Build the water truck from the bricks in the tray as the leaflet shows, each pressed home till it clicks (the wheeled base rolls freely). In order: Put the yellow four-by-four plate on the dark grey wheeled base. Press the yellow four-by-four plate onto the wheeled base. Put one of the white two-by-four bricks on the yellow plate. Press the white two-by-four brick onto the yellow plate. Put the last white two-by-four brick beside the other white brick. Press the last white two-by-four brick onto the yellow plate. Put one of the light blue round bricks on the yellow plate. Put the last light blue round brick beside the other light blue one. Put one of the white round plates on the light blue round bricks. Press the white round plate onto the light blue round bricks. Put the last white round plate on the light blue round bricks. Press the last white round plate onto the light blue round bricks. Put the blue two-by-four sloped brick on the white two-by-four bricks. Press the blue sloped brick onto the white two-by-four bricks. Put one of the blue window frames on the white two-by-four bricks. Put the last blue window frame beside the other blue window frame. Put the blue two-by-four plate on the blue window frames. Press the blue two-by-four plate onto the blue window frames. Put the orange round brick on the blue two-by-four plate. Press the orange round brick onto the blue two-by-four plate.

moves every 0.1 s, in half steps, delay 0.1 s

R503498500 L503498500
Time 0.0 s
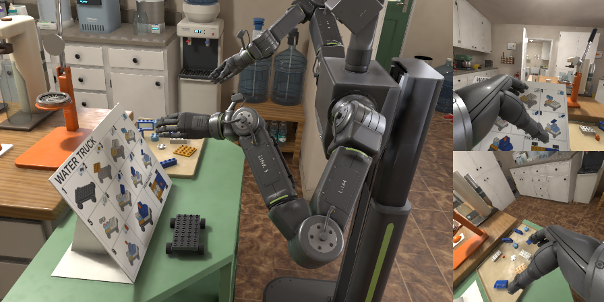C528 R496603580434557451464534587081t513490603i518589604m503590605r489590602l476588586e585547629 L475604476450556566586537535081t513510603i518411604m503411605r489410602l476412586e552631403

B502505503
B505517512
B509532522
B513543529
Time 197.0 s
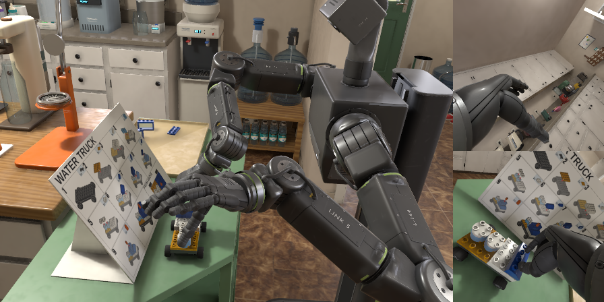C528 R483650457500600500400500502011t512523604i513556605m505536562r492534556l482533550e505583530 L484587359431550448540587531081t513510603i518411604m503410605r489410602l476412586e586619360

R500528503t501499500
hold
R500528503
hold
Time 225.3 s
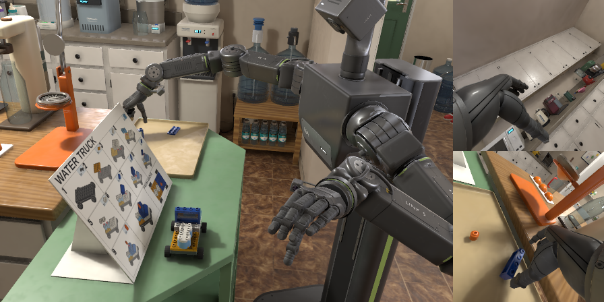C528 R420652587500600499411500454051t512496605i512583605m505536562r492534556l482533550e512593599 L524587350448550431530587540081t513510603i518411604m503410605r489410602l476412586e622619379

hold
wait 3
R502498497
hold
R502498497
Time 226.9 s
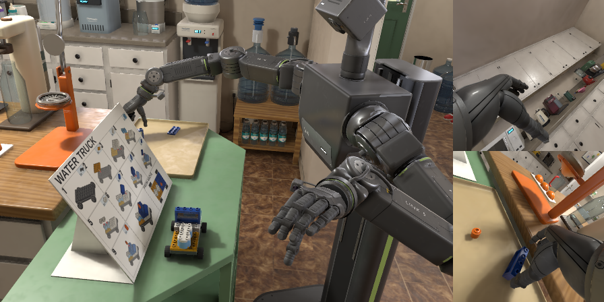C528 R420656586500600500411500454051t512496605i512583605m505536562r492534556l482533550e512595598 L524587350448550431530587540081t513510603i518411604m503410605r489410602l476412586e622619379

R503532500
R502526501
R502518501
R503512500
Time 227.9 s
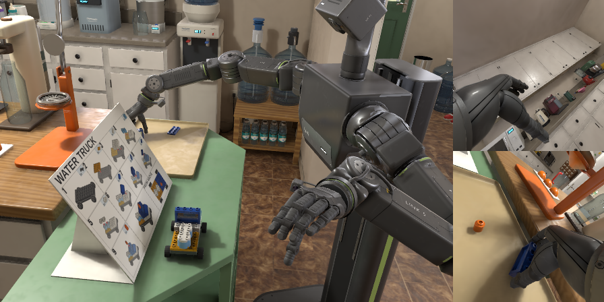C528 R420663586500600500411500454050t512497605i512582605m505536562r492534556l482533550e511598597 L524587350448550431530587540081t513510603i518411604m503410605r489410602l476412586e622619379

Rt500502500i500498500r500500499
Rt500502500i500498500m500500499l501500499
Rr500500498
hold
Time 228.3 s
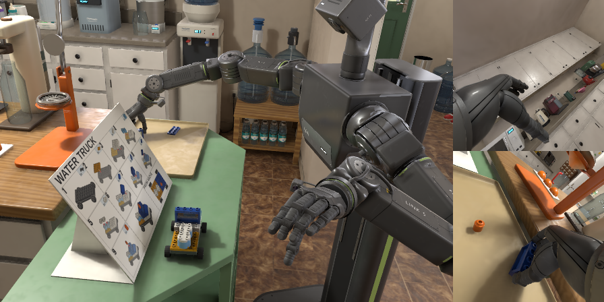C528 R420663587500600500411500454043t512502605i512577605m505536562r492534555l482533550e511598597 L524587350448550431530587540081t513510603i518411604m503410605r489410602l476412586e622619379

Rm500500499
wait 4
R503494500t501507500i501494500l500500499
R503488500t501512500i501489500m500500498r500500498l500500498
R503480500t500515500i501486500m500500497
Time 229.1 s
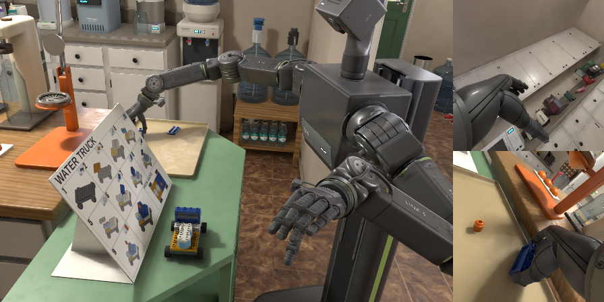C528 R420663587500600500411500454041t513502605i512576605m505537560r492534554l482533549e511598597 L524587350448550431530587540081t513510603i518411604m503410605r489410602l476412586e622619379

R503476500t500514500i501486500r500500498l500500498e499482502
R503470500t500515500i501484500m500500497r500500498l500500498
R503464500r500500498
R502462501m500500497r500500498l500501498
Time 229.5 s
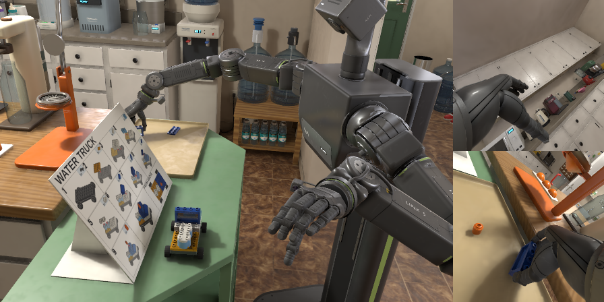C528 R420659587500600500411500454040t512503605i513574605m505537557r492534551l482533546e511596598 L524587350448550431530587540081t513510603i518411604m503410605r489410602l476412586e622619379

R503466500
R503474500t502516499m500500498r500501498l500501498
R503484500
hold
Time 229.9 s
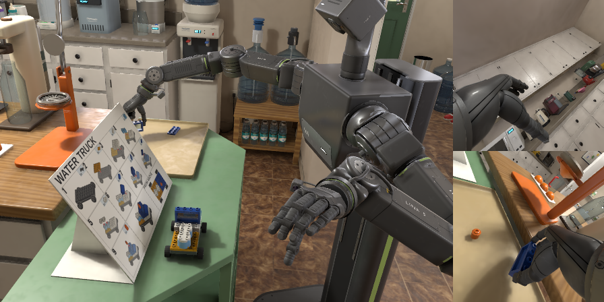C528 R420654586500600500411500454040t512503605i513574605m505537554r492534549l482534544e512593599 L524587350448550431530587540081t513510603i518411604m503410605r489410602l476412586e622619379

Rm500501499r499501499l500501499
hold
hold
R506486495
R513474487
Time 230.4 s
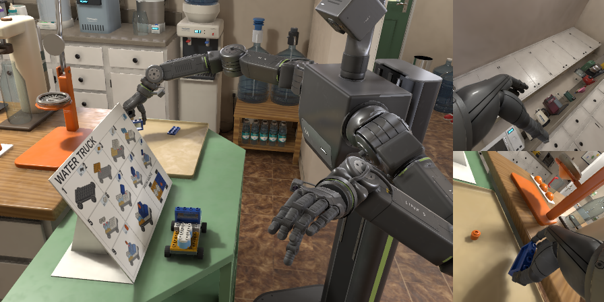C528 R420653587500600500411500454040t513503604i513574605m505538553r491535548l482535543e512593599 L524587350448550431530587540081t513510603i518411604m503410605r489410602l476412586e622619379

R528466466500502500500
R547466442500506500500
R566472417500508500500
R579476400500512500500
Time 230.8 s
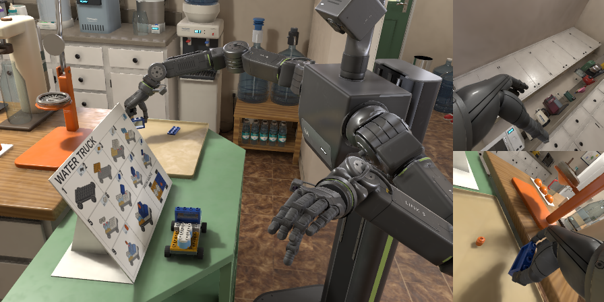C528 R422650584500600500411500455040t513503604i513574605m505538553r491535548l482535543e516590602 L524587350448550431530587540081t513510603i518411604m503410605r489410602l476412586e622619379

R587482390500512500500e538470529
R590484385499514502500
R592486384499514502500
R593486385500514500500
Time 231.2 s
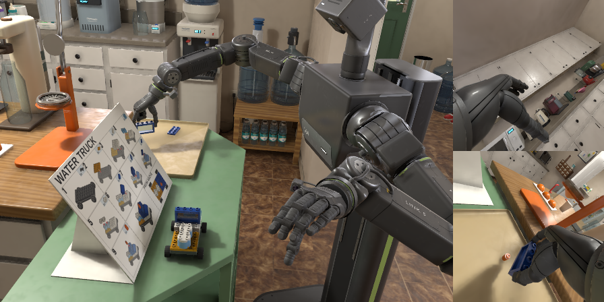C528 R436646566499600501408500461040t513503604i513574605m505538553r491535548l482535543e522585608 L524587350448550431530587540081t513510603i518411604m503410605r489410602l476412586e622619379

R592486387500514500500
R592486387500514500500e487484487
R590486385500514500500
R590486385500514500500
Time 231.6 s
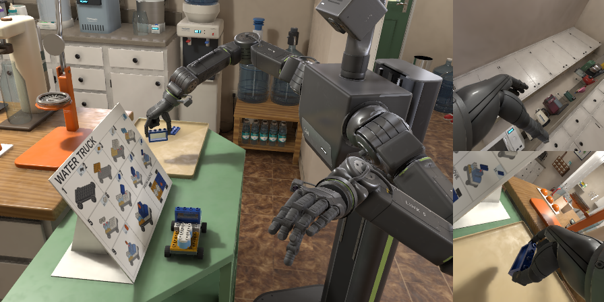C528 R448644550499600501405500468040t513504604i513574605m505538553r491535548l482535543e523583608 L524587350448550431530587540081t513510603i518411604m503410605r489410602l476412586e622619379

R588486386500514500500
R586488384500514500500e442472441
R580486380500514500500e431468422
R572486376500514500500e424466402
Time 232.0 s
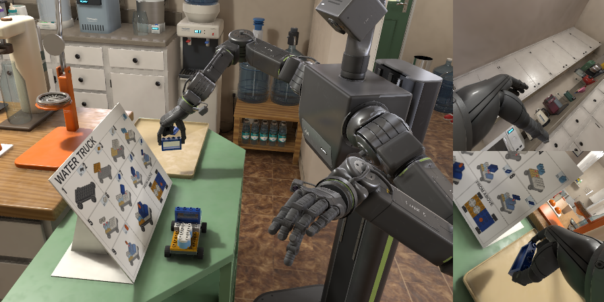C528 R464642529499600502403499477040t513504604i513574605m505538553r491535548l482535543e516580602 L524587350448550431530587540081t513510603i518411604m503410605r489410602l476412586e621619379

R564486370498514499500e423458380
R557486367498512499500e431434354
R545484363500512500500e445414332
R535484363500514500500e463412321
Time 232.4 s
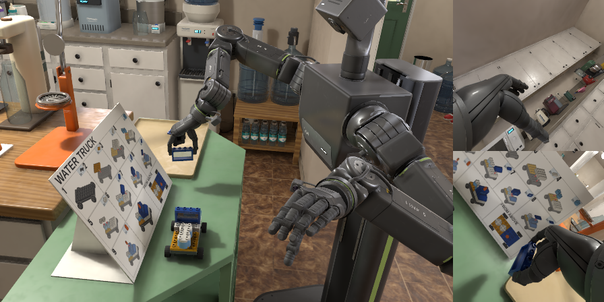C528 R474640509499600502401500484040t513504604i513574605m505538553r491535548l482535543e504573584 L524587350448550431530587540081t513510603i518411604m503410605r489410602l476412586e621619379

R527482362500514500500e483420318
R521482360500514500500t500515500r500501499e500432319
R519482361499514502500e513448326
R517482359499514502500e517474337
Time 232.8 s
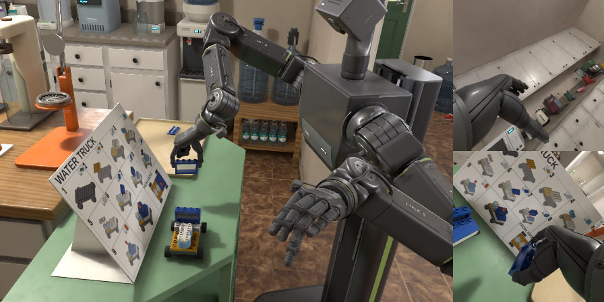C528 R479638486500600503400500492040t513503604i513574605m505538553r491536547l482535543e500560555 L524587350448550431530587540081t513510603i518411604m503410605r489410602l476412586e622619379

R517484359499514502500e519498351
R516486361499514502500e515526365
R517488372e505554388
R515494388500506500500e502566408
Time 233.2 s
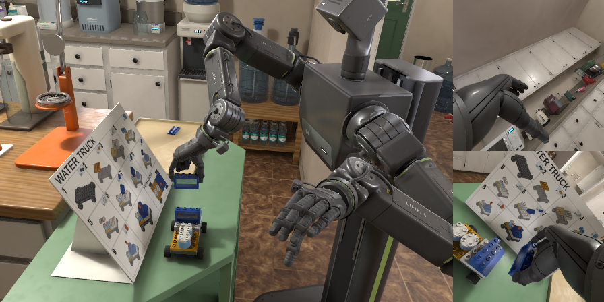C528 R481635463499600503400499500040t513503605i513574605m505538553r491536547l482535543e502557531 L524587350448550431530586540081t513510603i518411604m503410605r489410602l476412586e622619379

R512502416500504500500e502560428
R508510440e506544446
R504512465
R502512484
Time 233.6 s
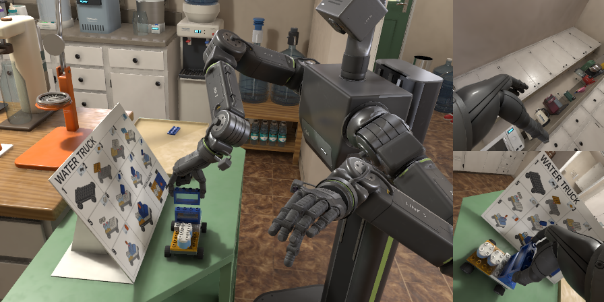C528 R483635447500600504400500503040t513503605i513574605m505538553r491536547l482535543e503566518 L524587350448550431530586540081t513510603i518411604m503410605r489410602l476412586e621619379

hold
hold
hold
hold
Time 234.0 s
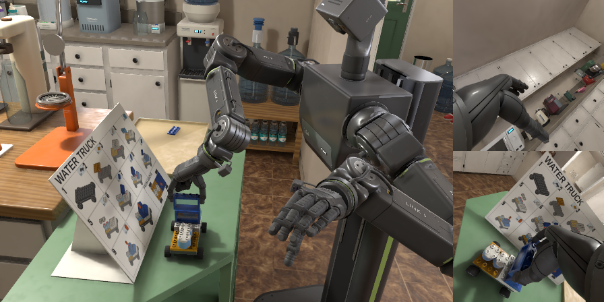C528 R483637445499600503400499503040t513503605i513574605m505538553r491536547l482535543e503568515 L524587350448550431530587540081t513510603i518411604m503410605r489410602l476412586e621619379

hold
hold
R501500506
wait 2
R502498504
hold
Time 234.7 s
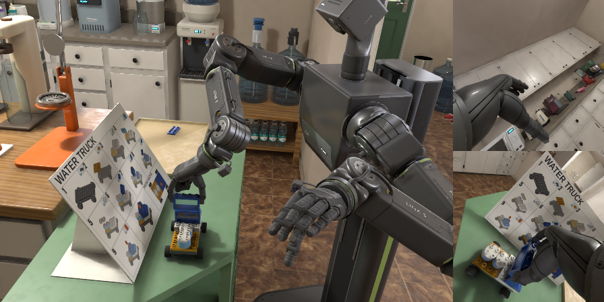C528 R483637445499600503400499503040t513503605i513574605m505538553r491536547l482535543e503568516 L524587350448550431530587540081t513510603i518411604m503410605r489410602l476412586e621619379

hold
R502504504
R502512504
R502520504
R502526504
R502530504e493528492
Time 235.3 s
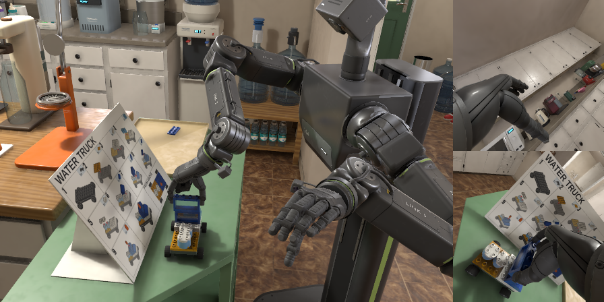C528 R483638445499600503400499503040t513503605i513574605m505538553r491536547l482535543e503569516 L524587350448550431530587540081t513510603i518411604m503410605r489410602l476412586e621619379

R500530503e492532494
R500528503
R500522503
R503516502
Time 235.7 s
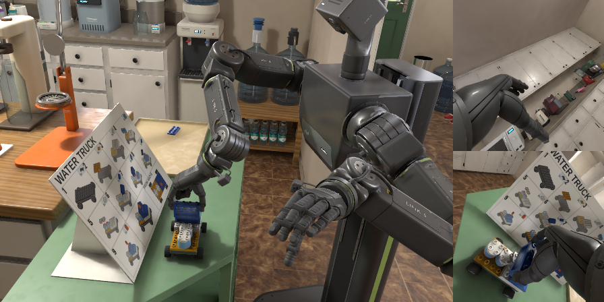C528 R483643446499600503400499503040t513503605i513574605m505538553r491536547l482535543e501573515 L524587350448550431530587540081t513510603i518411604m503410605r489410602l476412586e622619379

R503510502
R502504504
R501502508
R501502508
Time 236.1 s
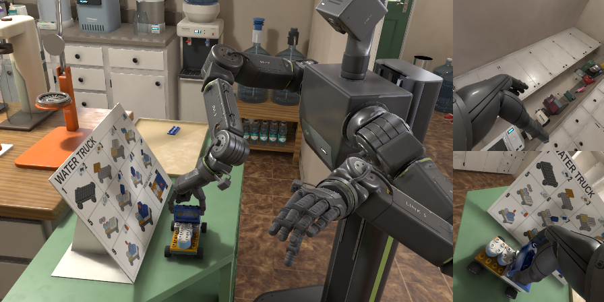C528 R483646446499600503400499503040t513503605i513574605m505538553r491536547l482535543e501575515 L524587350448550431530587540081t513510603i518411604m503410605r489410602l476412586e622619379

R502506507
R502510504
R500512503
R502512501
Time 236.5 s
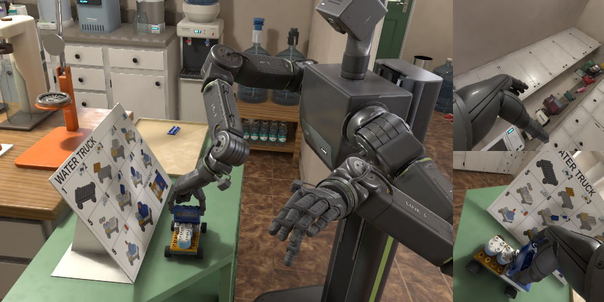C528 R483647446499600503400499503040t513503605i513574605m505538553r491536547l482535543e501575515 L524587350448550431530587540081t513510603i518411604m503410605r489410602l476412586e622619379

R502510501
hold
R502502504
hold
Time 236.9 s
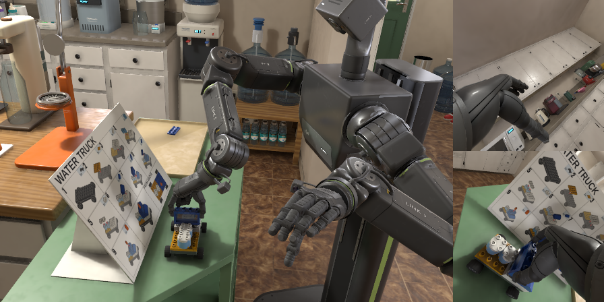C528 R483649446499600503400499503040t513503605i513574605m505538553r491536547l482535543e501576515 L524587350448550431530587540081t513510603i518411604m503410605r489410602l476412586e622619379

hold
hold
hold
hold
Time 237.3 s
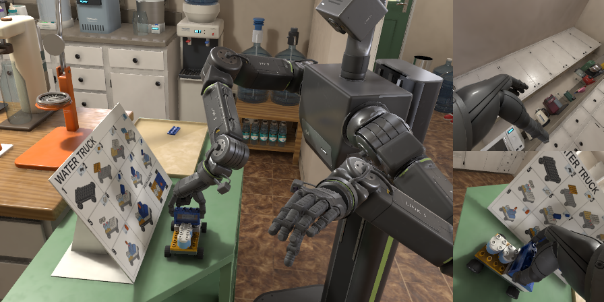C528 R483649446499600503400499503040t513503605i513574605m505538553r491536547l482535543e501576515 L524587350448550431530587540081t513510603i518411604m503410605r489410602l476412586e622619379

R500500503e497512500
R500504503
hold
R500506503
hold
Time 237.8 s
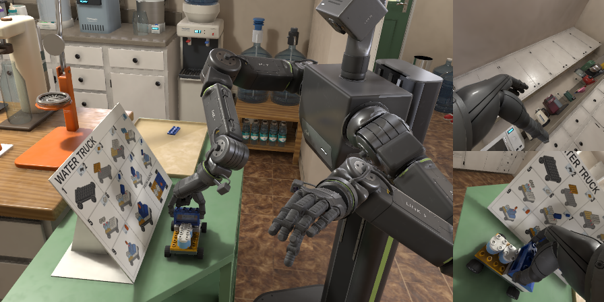C528 R482649446499600503400499503040t513503605i513574605m505538553r491536547l482535543e500578515 L524587350448550431530587540081t513510603i518411604m503410605r489410602l476412586e621619379

R505504504
hold
R503502502
hold
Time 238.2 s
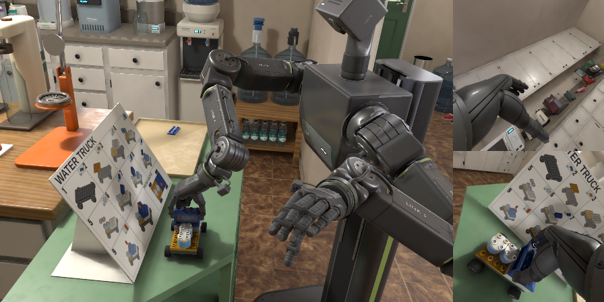C528 R483650447499600503400499503040t513503605i513574605m505538553r491536547l482535543e500578515 L524587350448550431530587540081t513510603i518411604m503410605r489410602l476412586e621619379

hold
R500500503t502519499i501482499
Rt502529496i502472496r500500501
Rt502533495i502469495
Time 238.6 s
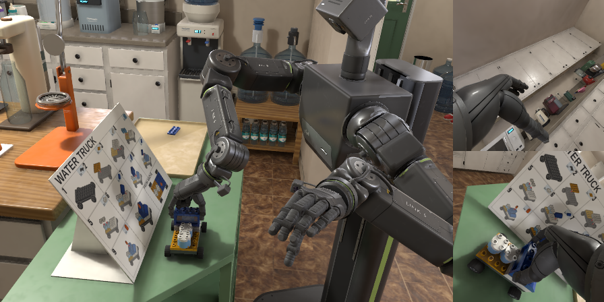C528 R483650446499600503400499503040t513504605i513574605m505538553r491536547l482535543e500578515 L524587350448550431530587540081t513510603i518411604m503410605r489410602l476412586e621619379

R500504503
R500508503r500500499
R500512503i504469495
R500514503498500499500e496518502
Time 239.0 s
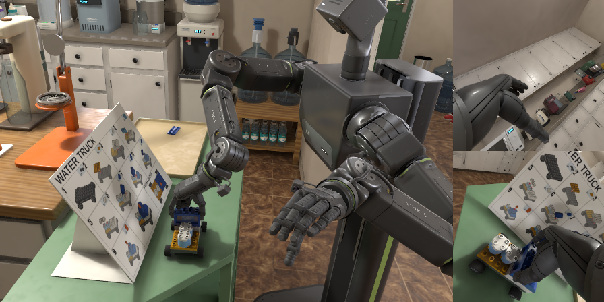C528 R483650447499600503400499503039t512504605i511574605m505538553r491536547l482535543e500579515 L524587350448550431530587540081t513510603i518411604m503410605r489410602l476412586e621619379

R500518503e495522504
R500520503
hold
hold
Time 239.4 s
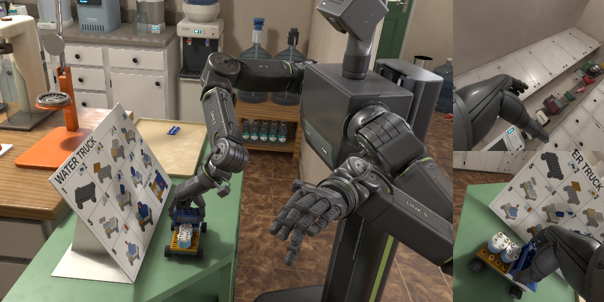C528 R483651447500600502400499503039t512504605i513574605m505538553r491536547l482535542e500580516 L524587350448550431530587540081t513510603i518411604m503410605r489410602l476412586e621619379

R500510503
R500506503
R500502503
R500498503
hold
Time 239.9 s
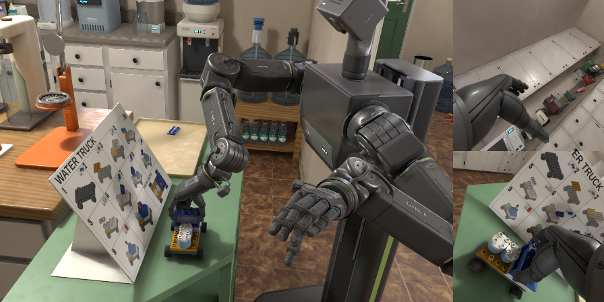C528 R483651447500600502400500503039t513504605i513574605m505538553r491536547l482535542e499581516 L524587350448550431530587540081t513510603i518411604m503410605r489410602l476412586e621619379

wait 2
Rt501517499i501483499
Rt499500500i500499500
Rt500499500i500501500
Rt500499500i500502500
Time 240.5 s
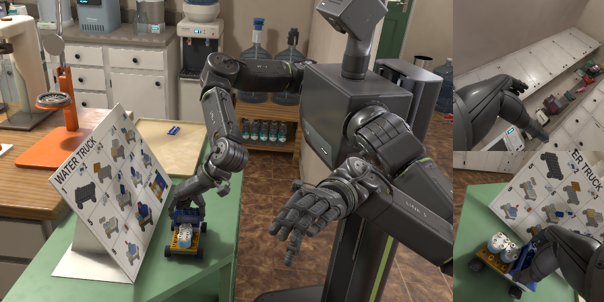C528 R483651447500600503400500503040t513503605i513575605m505538553r491536547l482535542e499580516 L524587350448550431530587540081t513510603i518411604m503410605r489410602l476412586e622619379

Rt500499500i500502500
Rt500498500i500502500
Rt500495500i500504500m500499503r500499503l500499503
Rt500496500i500504500m500499506
Rt500498500m500499506r500498506l501498505
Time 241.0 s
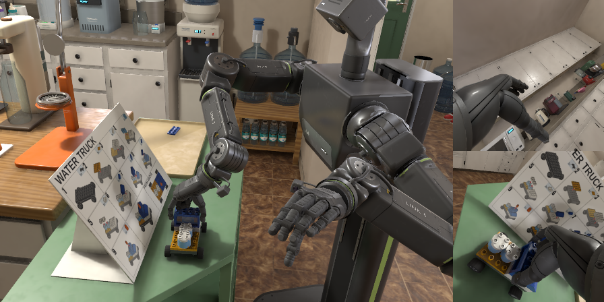C528 R483651447500600503400500503046t513499605i513578605m505537554r491536547l482535543e499581516 L524587350448550431530587540081t513510603i518411604m503410605r489410602l476412586e622619379

Rm500500505l500499502
R502492501m500500504r500500503
R502482501r500500502l500500501e504484498
R502466504r500500502e507468498
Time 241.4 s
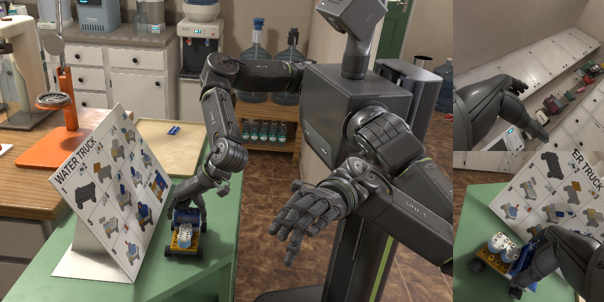C528 R483651447500600503400500503049t513497605i513581605m505536561r491534553l481533547e499580516 L524587350448550431530587540081t513510603i518411604m503410605r489410602l476412586e622619379

R502450504e509456502
R503442502l500500501e510454503
R502446501r500500501l500500501e509460504
R502458501l500500501e508470503
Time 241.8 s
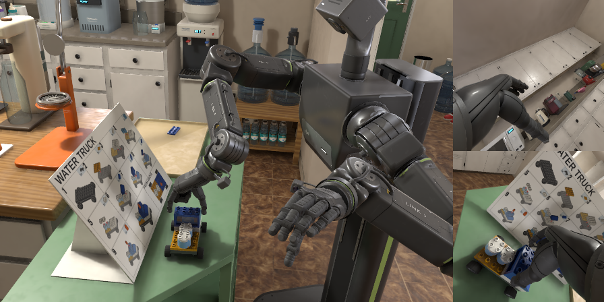C528 R483645447500600502400500503049t513498605i513581605m505536562r492534555l482533548e500574517 L524587350448550431530587540081t513510603i518411604m503410605r489410602l476412586e622619379

R500472503l501500501e505480504
hold
hold
Rl500500501
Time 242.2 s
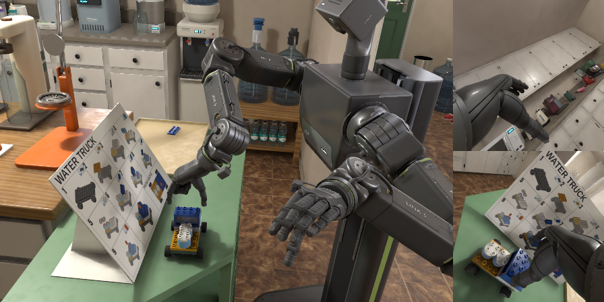C528 R483640447500600502400500503049t513498605i513581605m505536562r492534555l482533549e501570517 L524587350448550431530587540081t513510603i518411604m503410605r489410602l476412586e621619379

hold
hold
R500490513
R498482526499498502500e497480523
R493482555499490502500e492466550
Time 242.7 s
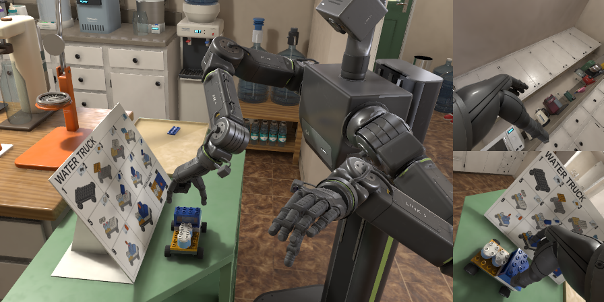C528 R482639447500600503400500503049t513498605i513581605m505536562r492534556l482533550e501570518 L524587350448550431530587540081t513510603i518411604m503410605r489410602l476412586e622619379

R487488583499478502500e484462586
R482500612500466500500e478470621
R477506631500458500500e478480650
R477512641498452499500e486492666
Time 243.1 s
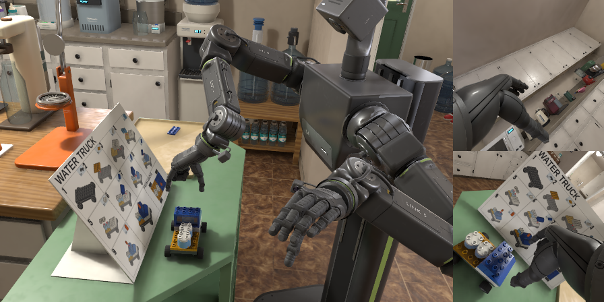C528 R480637458498600502400499493049t513498605i513581605m505536562r492534556l482533550e499565529 L524587350448550431530587540081t513510603i518411604m503410605r489410602l476412586e622619379

R478514647500450497500e499500676
R480516648501450498500e513508681
R481516647500450500500e528516680
R481516647498450499500e544534682
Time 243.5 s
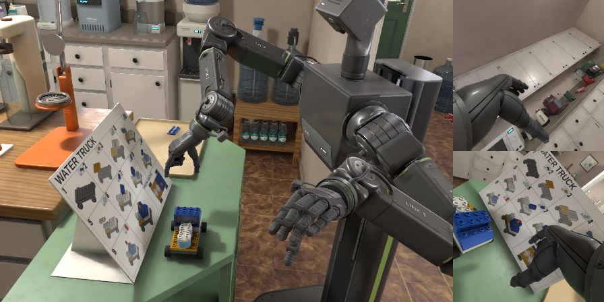C528 R476640483498600501407499464049t513498605i513581605m505536562r492534556l482533550e498564557 L524587350448550431530587540081t513510603i518411604m503410605r489410602l476412586e622619379

R479516645498448499500e559560683
R478516647498448499500e575576678
R477518649500448500500e587580660
R477518649500450500500e595574639
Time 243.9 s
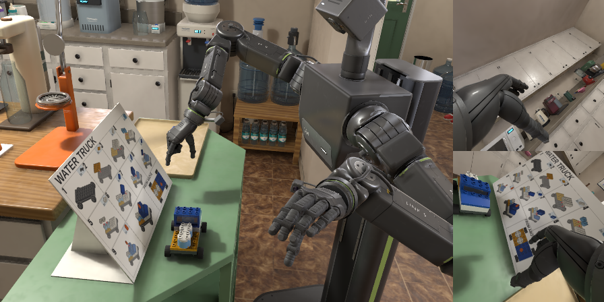C528 R472642506499600500421499439049t513498605i513581605m505536562r492534556l482533550e506571587 L524587350448550431530587540081t513510603i518411604m503410605r489410602l476412586e622619379

R475516647499450502500e596570614
R475516647499450502500
R475516647499448502500
R475516647499448502500
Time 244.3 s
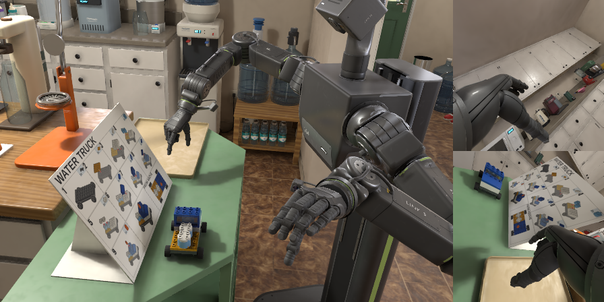C528 R468645530499600499440499420049t513498605i513581605m505536562r492534556l482533550e521583607 L524587350448550431530587540081t513510603i518411604m503410605r489410602l476412586e622619379

R475514647499448502500
R476514646500448500500
R476514646500452500500
R475514645500466500500
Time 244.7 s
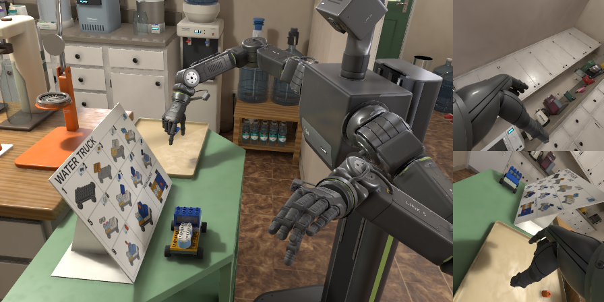C528 R464648553500600499465499406049t513498605i513581605m505536562r492534556l482533550e531589614 L524587350448550431530587540081t513510603i518411604m503410605r489410602l476412586e622619379

R475514645
R478516644
R478516644
R478518644e484500491 Le498500499
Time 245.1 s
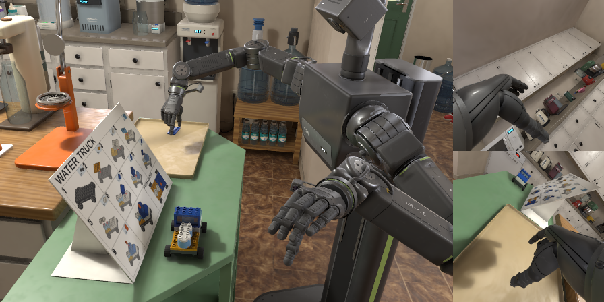C528 R460651577500600498475498403049t513498605i513581605m505536562r492534556l482533550e534591615 L524587350448550431530587540081t513510603i518411604m503410605r489410602l476412586e622619379

R477520641
R479522630
R480526611
R486532580
